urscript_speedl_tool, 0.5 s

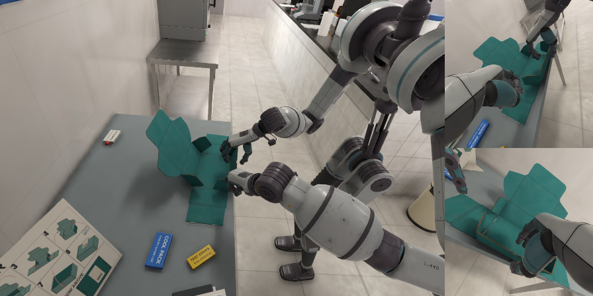R 112 713 801, -6 100 0, -99 -6 9, 46, tips 21 25 153, 30 91 154, 6 92 155. L 104 663 548, -6 100 6, 63 8 -77, 0, tips 44 -96 117, 40 -136 150, 8 -50 80. Base. Camera 1575, 5 63 78, 100 -8 0

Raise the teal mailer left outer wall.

speedl(in_tool([0.001, -0.003, 0.039, 0.00, 0.00, 0.00]), a=5) # right
rq_move(156) # right
set_thumb([0.000, 0.000, 0.000]) # right
set_index([0.000, 0.000, 0.000]) # right
set_middle([0.000, 0.000, 0.000]) # right
speedl(in_tool([0.000, 0.000, 0.000, 0.00, 0.00, 0.00]), a=5) # left
rq_move(255) # left
set_thumb([0.000, 0.000, 0.000]) # left
set_index([0.000, 0.000, 0.000]) # left
set_middle([0.000, 0.000, 0.000]) # left
set_base([0.000, 0.000, 0.000])
